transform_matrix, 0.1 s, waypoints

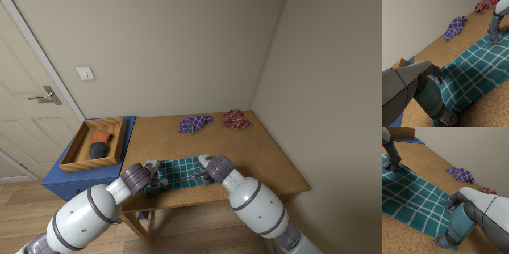R 566 -120 820, 1 0 -100, 100 6 1, 86, tips 22 6 153, 30 111 155, 6 114 154. L 558 131 819, 1 1 -100, -100 4 -1, 100, tips 21 4 152, 30 -121 153, 6 -112 154. Base. Head -6 41. Camera 164 -8 1507, 75 -8 -66, -10 -99 0
right matrix: -0.056 0.998 0.007 0.566 0.998 0.056 -0.003 -0.120 -0.003 0.007 -1.000 0.820; gripper: 0.086; thumb: 0.022 0.006 0.153; index: 0.030 0.111 0.155; middle: 0.006 0.114 0.154
left matrix: -0.043 -0.999 0.006 0.558 -0.999 0.043 0.012 0.131 -0.012 -0.005 -1.000 0.819; gripper: 0.100; thumb: 0.021 0.004 0.152; index: 0.030 -0.121 0.153; middle: 0.006 -0.112 0.154
base: 0.000 0.000 0.000
head: -0.101 0.720

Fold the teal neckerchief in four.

right matrix: -0.057 0.998 -0.001 0.566 0.998 0.057 -0.002 -0.120 -0.002 -0.001 -1.000 0.817; gripper: 0.084; thumb: 0.022 0.008 0.153; index: 0.030 0.110 0.155; middle: 0.006 0.116 0.155
left matrix: -0.039 -0.999 -0.003 0.559 -0.999 0.039 0.006 0.131 -0.006 0.004 -1.000 0.818; gripper: 0.089; thumb: 0.021 -0.003 0.153; index: 0.030 -0.116 0.154; middle: 0.006 -0.110 0.154
head: -0.114 0.722
